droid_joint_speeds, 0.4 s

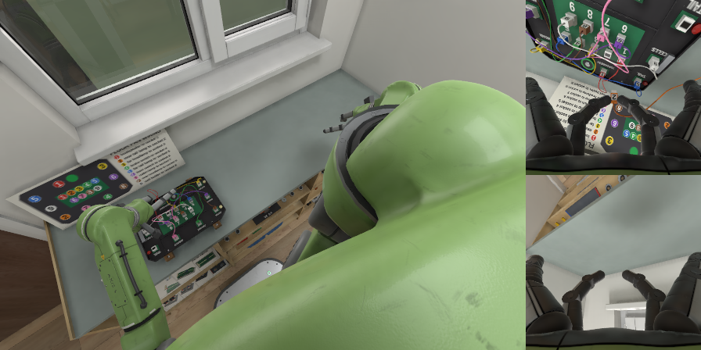R joints 70 -23 80 58 56 -112 -90, 323 -621 209, 44 -24 -87, 48 88 0, 126, tips 18 -98 131, 18 104 128, -18 21 146, -18 -22 147. L joints -9 -35 61 84 34 -100 -34, 497 118 122, 44 -12 -89, -22 94 -24, 126, tips 18 98 131, 18 -104 128, -18 -10 146, -18 14 147. Torso joints 700. Base. Camera 84 -41 789, 39 -29 -87, -60 -80 0

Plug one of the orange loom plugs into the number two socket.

[0.00, 0.00, 0.00, 0.00, 0.00, 0.00, 0.00, 0.00, 0.000, 0.000, 0.000, 0.000, 0.000, 0.000, 0.000, 0.000, 0.000, 0.000, 0.000, 0.000, -0.45, -0.02, -0.04, 0.07, -0.42, -0.05, -0.17, 0.00, 0.000, 0.000, 0.000, 0.000, 0.000, 0.000, 0.000, 0.000, 0.000, 0.000, 0.000, 0.000, 0.000, 0.000, 0.000, 0.000]
